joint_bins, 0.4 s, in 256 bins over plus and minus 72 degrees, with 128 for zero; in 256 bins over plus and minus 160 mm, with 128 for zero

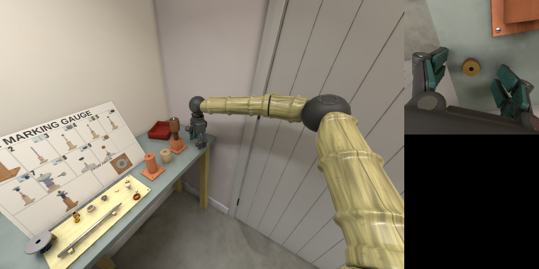R joints 106 16 72 84 105 77 -61, 811 81 27, 3 1 -100, 82 57 3, 86. Torso joints 489. Base. Camera 139 7 536, 83 6 -56, 8 -100 0

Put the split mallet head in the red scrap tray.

134 131 128 134 126 123 156 197 128 128 128 128
